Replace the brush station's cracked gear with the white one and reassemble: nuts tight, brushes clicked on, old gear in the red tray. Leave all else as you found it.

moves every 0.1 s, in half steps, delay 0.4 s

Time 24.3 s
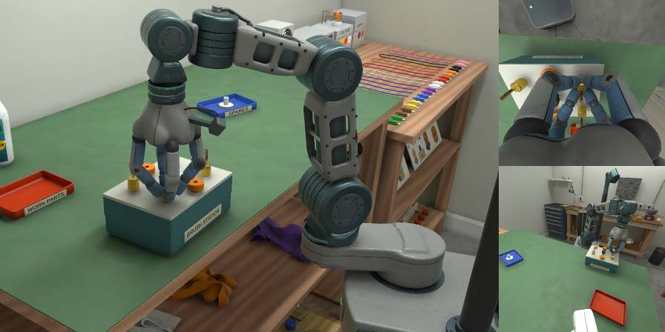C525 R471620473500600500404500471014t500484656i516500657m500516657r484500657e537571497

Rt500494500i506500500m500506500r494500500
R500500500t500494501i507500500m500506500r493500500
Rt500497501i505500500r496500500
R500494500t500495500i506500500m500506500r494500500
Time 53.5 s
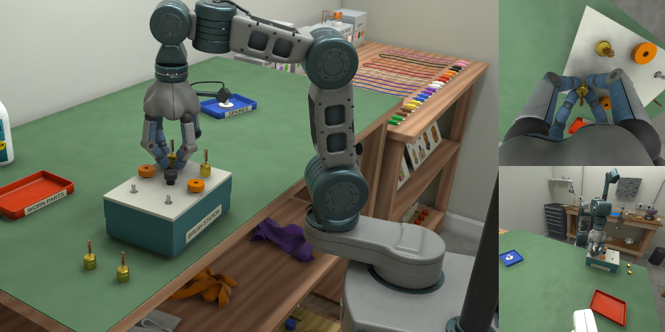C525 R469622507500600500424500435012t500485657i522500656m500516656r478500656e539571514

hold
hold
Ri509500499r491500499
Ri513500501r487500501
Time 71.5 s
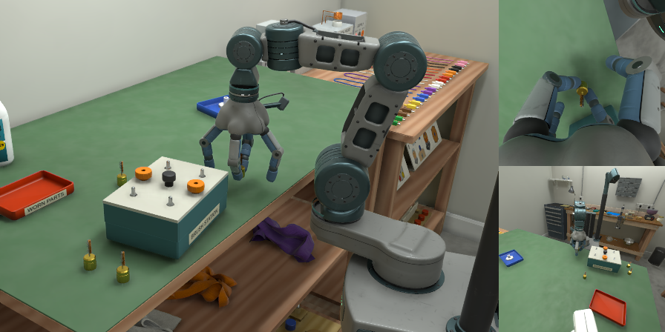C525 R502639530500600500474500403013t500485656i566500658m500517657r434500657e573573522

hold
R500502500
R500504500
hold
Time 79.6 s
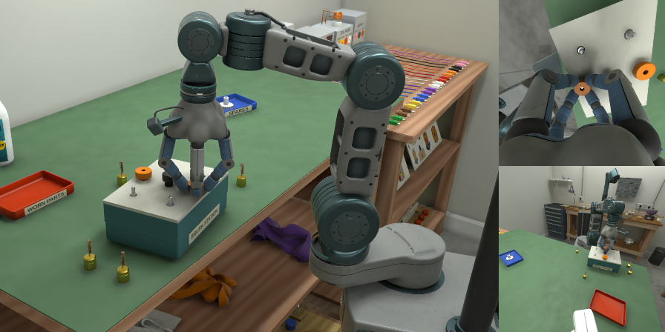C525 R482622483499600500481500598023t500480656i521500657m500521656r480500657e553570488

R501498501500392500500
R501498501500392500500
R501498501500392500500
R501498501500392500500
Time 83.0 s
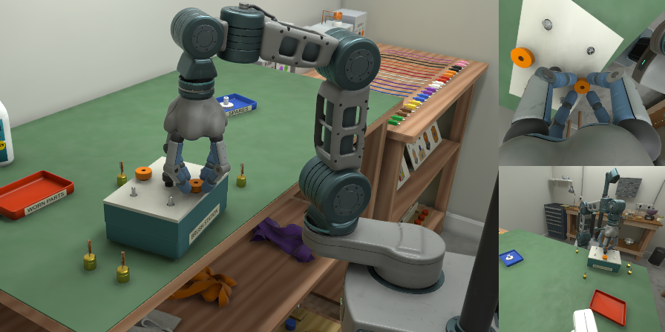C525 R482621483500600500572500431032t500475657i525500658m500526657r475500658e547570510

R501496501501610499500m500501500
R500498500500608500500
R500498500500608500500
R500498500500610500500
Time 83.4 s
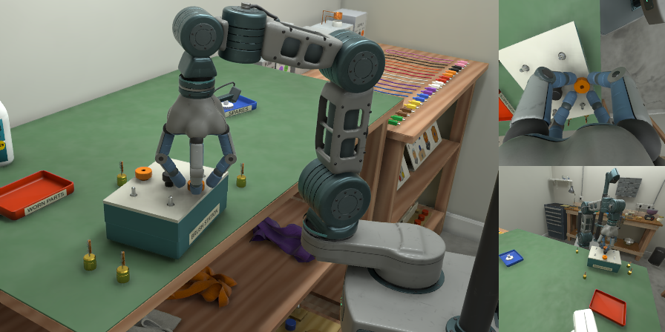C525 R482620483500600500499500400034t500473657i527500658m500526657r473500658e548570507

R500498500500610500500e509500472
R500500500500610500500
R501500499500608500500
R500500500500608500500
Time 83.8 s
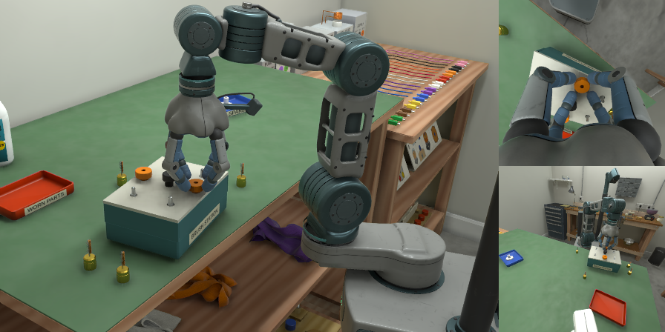C525 R482619483501600500427500432035t500473657i527500658m500527657r473500658e549570503

R500500500500610500500
R500500500500610500500
R500500500500608500500
R500500500500608500500
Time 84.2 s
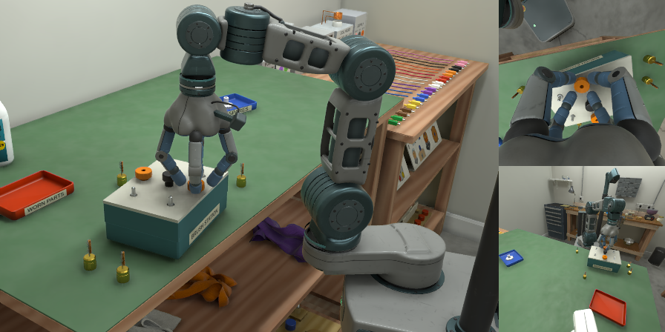C525 R482619483500600499400500506035t500473657i527500658m500527657r473500658e551570498

R500500500501610499500
R500500500501610499500
R500500500500610500500
R500500500501610501500
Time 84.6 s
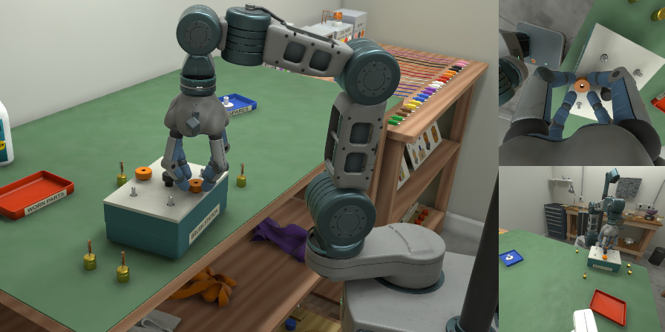C525 R482619483500600499436500577035t500473657i527500658m500527657r473500658e552570492

R500500500501608501500
R500500500500608500500
R500500500500610500500
R499500501500586500500
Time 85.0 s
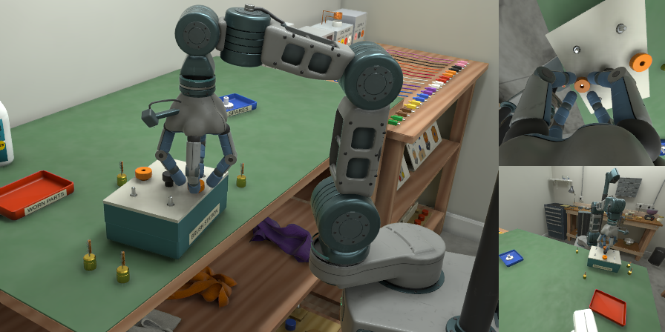C525 R482619483500600500513500599035t500473657i527500658m500527657r473500658e553570487

R500498500500542500500
hold
hold
hold
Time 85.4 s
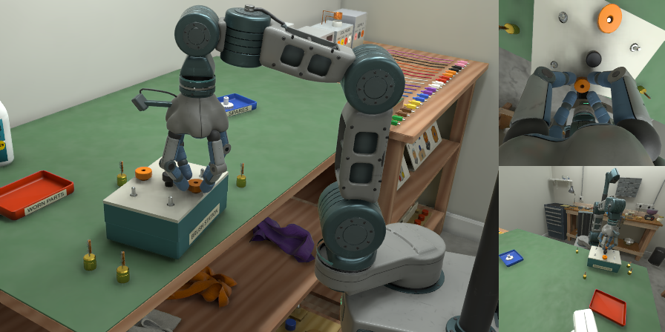C525 R482620483500600500580500561035t500473657i527500658m500527657r473500658e553570482

R499506501t500504500i494500500m500495500r505500500
R499512501
R500512500t500504500i494500500m500495500r505500500
R501508499500492500500t500504501i494500500m500499500r505500500
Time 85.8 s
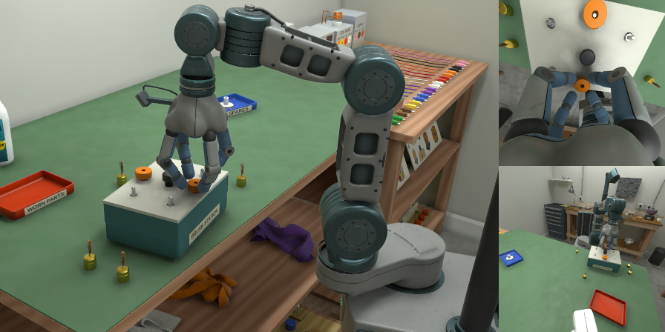C525 R482619483500600500585500552035t500473657i527500658m500527657r473500658e552570481

R500504500500456500500t500504500i499500499r500500499
R500502500500414500500t500502499i493500497m500494498r505500498
R501502501500394500500t500507495i484500492m500485493r514500493
R501500501500392500500t500512493i477500488m500477488r522500489
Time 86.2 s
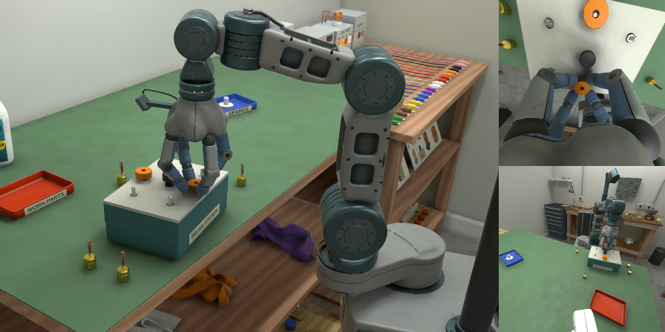C525 R482621483500600500585500553027t500477657i523500658m500523658r477500658e553570481

R500498500500392500500t500513493i477500487m500477488r523500488
R500498500500390500500
R501498501500390500500t500512494
R501498501500390500500
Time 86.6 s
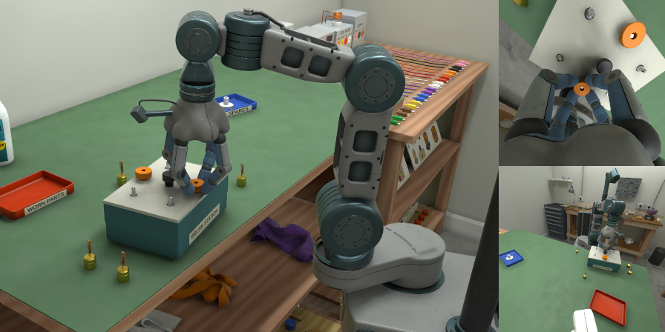C525 R482622483500600500538500592023t500479656i521500658m500521657r479500657e553570483

R501498501499392499500
R501498501499392499500
R500498500500390500500
R500498500500390500500
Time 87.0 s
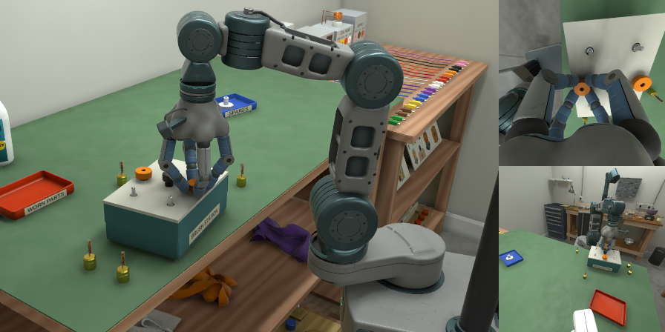C525 R482622483499600501459499591022t500480656i520500657m500521657r479500657e553570488

R500498500500392500500
R500498500500392500500
R500498500500390500500
R500498500501390499500
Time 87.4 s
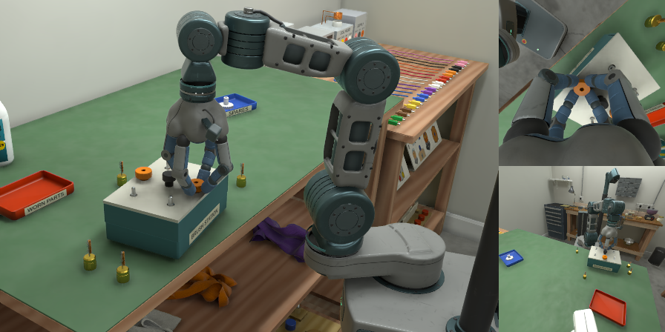C525 R482622483499600500406499533022t500480656i520500657m500521657r479500657e553570494

R500498500501390499500
R499498501499392499500
R500498500499392499500
R500498500500390500500
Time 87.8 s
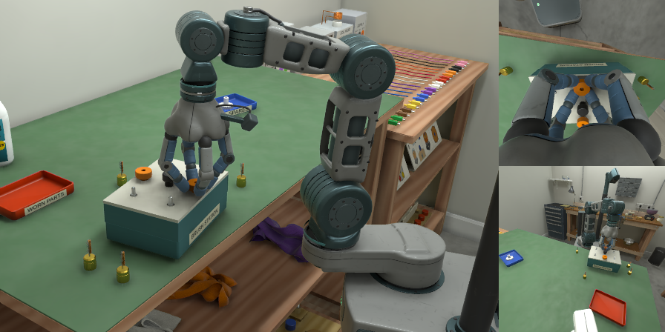C525 R482622483500600500411500455022t500480656i520500657m500521657r479500657e551570500

R500498500500390500500
R500498500500390500500
R500498500500390500500
R500498500500390500500
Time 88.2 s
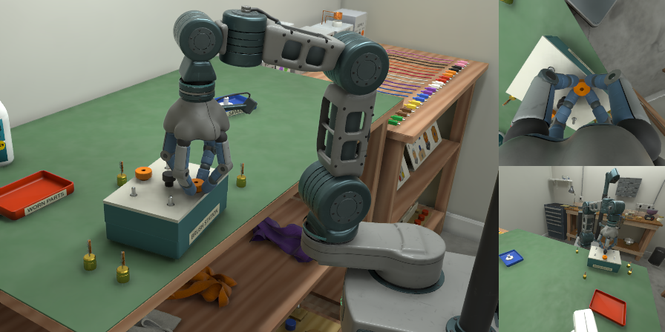C525 R482622483500600500471500404022t500480656i520500657m500521657r479500657e549570505

R500498500500392500500
R500498500500392500500
R500498500500390500500
R500498500500398500500
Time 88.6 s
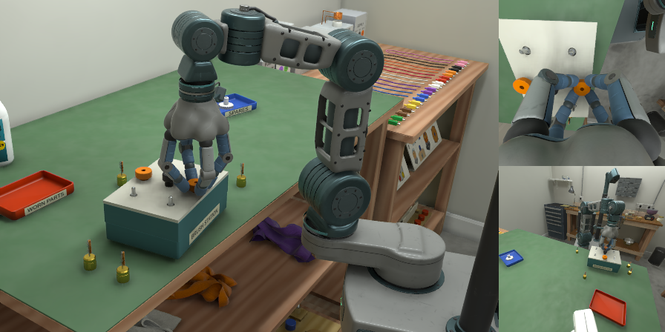C525 R482622483500600500550500414022t500480656i520500657m500521657r479500657e548570509

R500498500500436500500
hold
Rt500509495i481501490m500481490r519501490
R500498500499500501500t500507497i484501492m500485492r516501492
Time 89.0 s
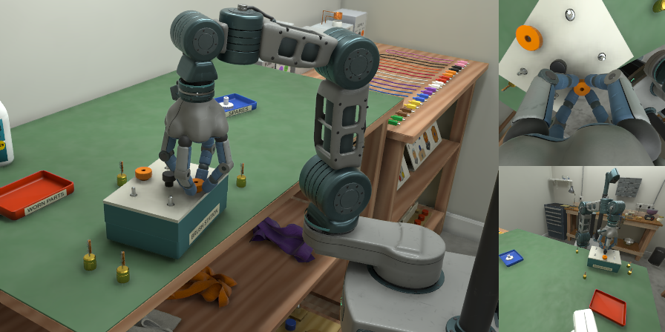C525 R482622483500600501597500477022t500480656i520500657m500521657r479500657e546570512

Ri484501492r516501492
Ri484501492r516501492
Rt500506498i488501495m500488495r512501495
R500496500t500502499i496500498m500496498r504500498
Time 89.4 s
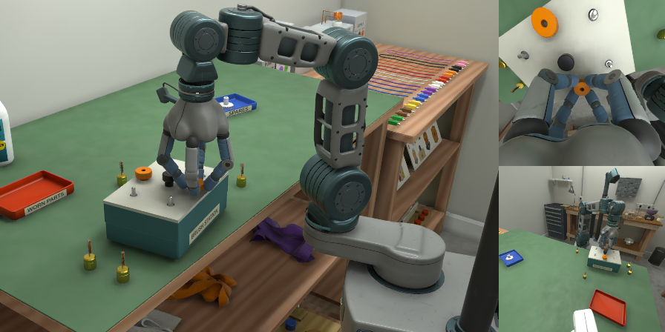C525 R482622483500600501600500495023t500479656i520500657m500521657r479500657e546570512

R500494500500508500500t500499500i501500500m500501500r499500500
R500494500500546500500t500497500i503500500m500503500r497500500
R500494500500586500500t500497500i503500500m500503500r497500500
R500496500500606500500
R500498500500610500500i501500499
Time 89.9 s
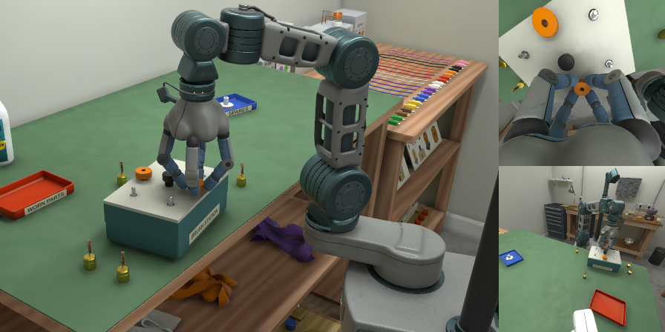C525 R482621483500600500600500495024t500479657i521500658m500522657r478500657e546570513

R501498501500610500500i502500500r499500500
R501498501500610500500t500499501i502500500m500501500r498500500
R500498500501612499500t500498501
R500498500501612499500m500501500
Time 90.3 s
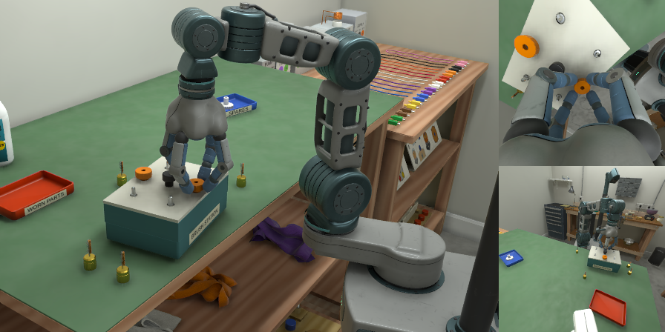C525 R482620483500600500584500445031t500476657i525500658m500525657r475500658e547570511

R500498500500610500500
R501498501500610500500t500499500
R500496500500610500500
R501498499500610500500
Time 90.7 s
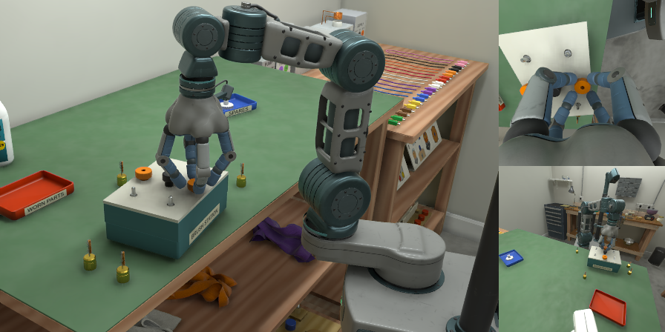C525 R482620483500600500517500401033t500474657i526500658m500526657r473500658e548570507

R501498499500610500500
R500500500500610500500
R500500500500610500500
R500500500500610500500
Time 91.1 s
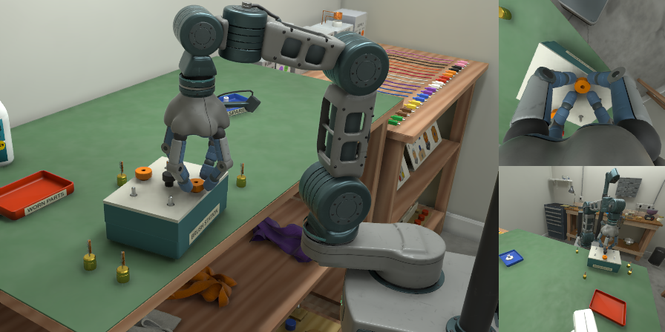C525 R482619483500600500439500421035t500473658i527500658m500527657r473500658e549570503

R500500500500610500500
R500500500500610500500
R500500500501610501500
R500500500501610501500
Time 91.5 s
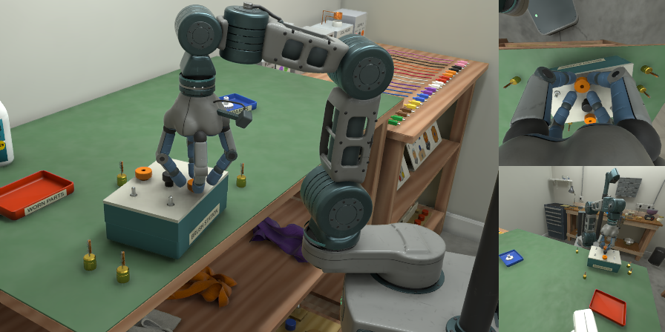C525 R482619483500600500400500490035t500473658i527500658m500527657r473500658e551570498

R500500500500610500500
R499498499500610500500
R500498500500610500500
R500500500500610500500
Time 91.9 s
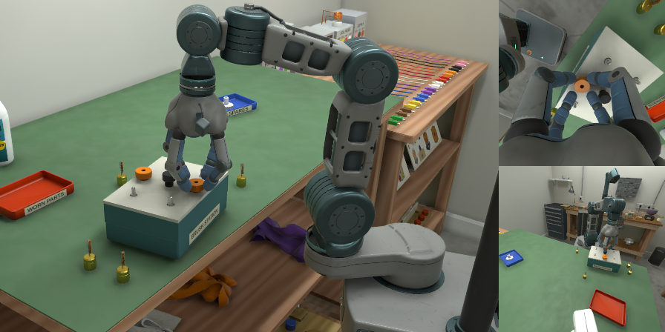C525 R482619483500600500425500566035t500473658i527500658m500527657r473500658e552570493

R500500500500612500500
R500500500501610501500
R500500500501610501500
R500500500500602500500
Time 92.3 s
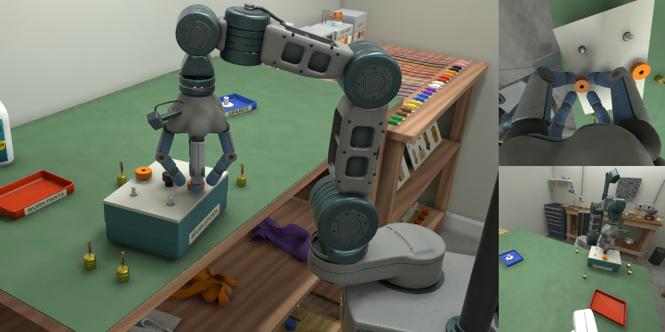C525 R482619483500600500497500600035t500473658i527500658m500527657r473500658e552570487

R500500500500566500500
hold
hold
hold
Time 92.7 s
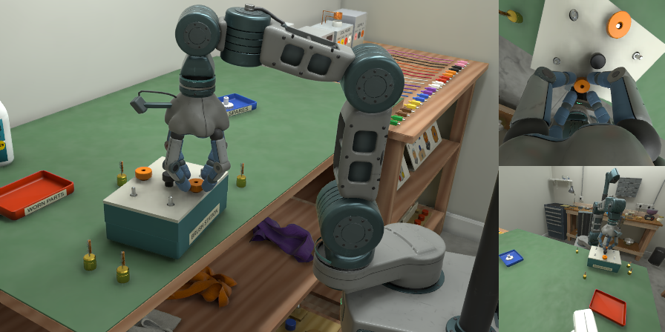C525 R482619483500600500572500570035t500473658i527500658m500527657r473500658e553570483

R499504501t500505500i494500500m500495500r505500500
R499510501
R501510501t500505500i494500500m500495500r505500500
R500506500500492500500t500505500i499500500m500500499r501500500
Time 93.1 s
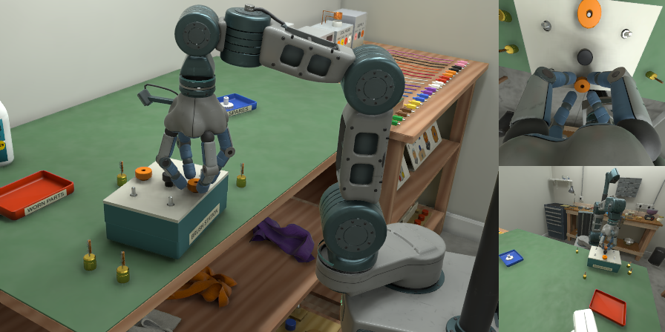C525 R482619483500600500589500546035t500473658i527500658m500527657r473500658e553570481

R500504500500454500500t500504498i494500497m500494497r506500497
R500504500500414500500t500509495i485500492m500485493r515500493
R500500500500394500500t500513493i477500488m500478489r522500489
R500500500500388500500t500513493i477500488m500478489r522500488
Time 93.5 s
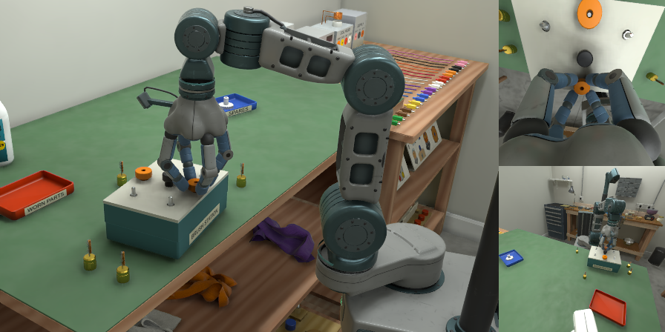C525 R482621483500600501588500547027t500477658i522500658m500523658r476500658e553570481

R501498501500388500500i478500488
R501498501500390500500
R501498501501390499500r521500489e497500517
R501498501501388499500
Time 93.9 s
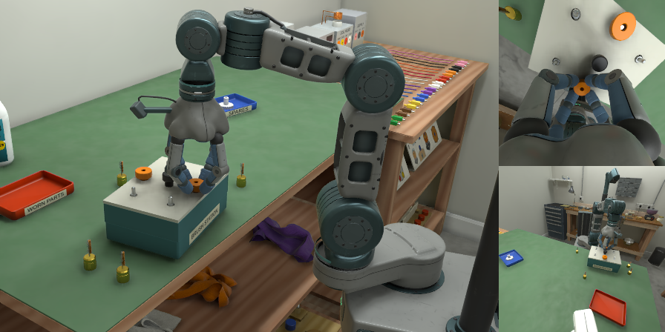C525 R482621483500600501553500585023t500480657i521500657m500522657r479500657e553570484

R500498500499388499500
R500498500499390499500
R500498500500390500500
R500498500501388499500
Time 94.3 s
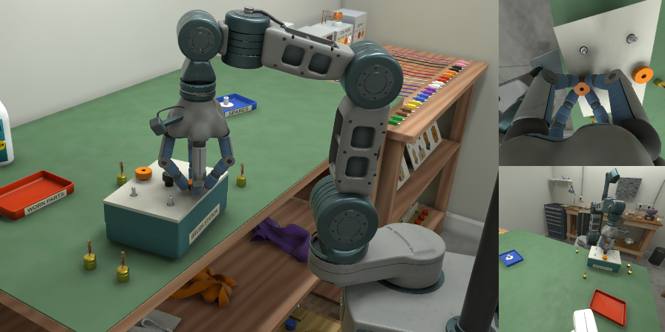C525 R482621483499600501473499596023t500480656i520500657m500521657r479500657e553570488

R499498501501388499500
R499498501500390500500
R499498501499390499500
R499498501499388499500
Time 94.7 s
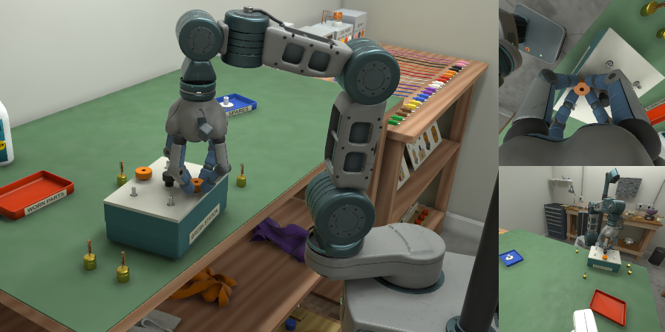C525 R482621483500600501411499546023t500480656i520500657m500521657r479500657e552570494

R499498501501388499500
R500498500500390500500
R500498500500390500500
R500498500500388500500
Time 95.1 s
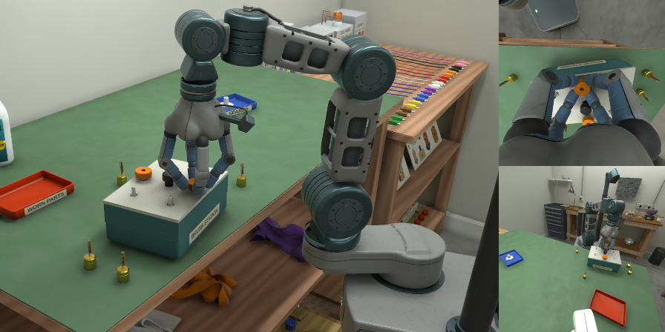C525 R482621483500600500406500465023t500480656i520500657m500521657r479500657e551570499

R500498500501388499500
R500498500500388500500
R499498499500388500500
R499498499500390500500
